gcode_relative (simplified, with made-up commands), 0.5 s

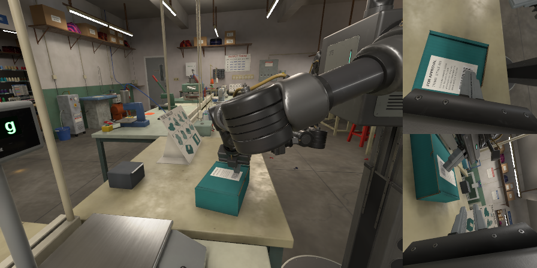R 362 -105 155, 94 33 -9, 10 -2 99, 16. L 442 42 100, -9 -49 -87, -98 17 0, 0. Base. Camera 418 744 454, 22 -93 -28, -98 -22 -3

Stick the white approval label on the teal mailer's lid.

T2 G91 G1 X0.6 Y-0.6 Z-7.6 A0.0 B0.0 C0.0 S5.0
